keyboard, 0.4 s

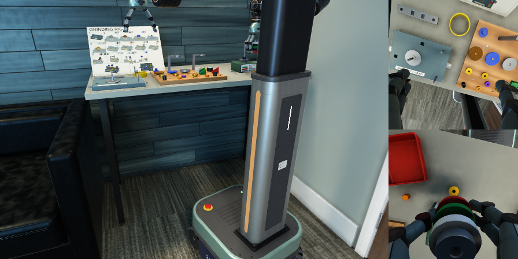R 345 143 1472, 0 100 0, -84 0 -54, 45, tips 0 -31 145, 12 31 147, -12 31 147. L -263 19 1299, 0 100 0, 85 0 53, 126, tips 0 75 145, 12 -74 147, -12 -74 147. Base. Camera 1124, 0 39 92, 100 1 0

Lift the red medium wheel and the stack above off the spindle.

R> d2 f6 s4 x15
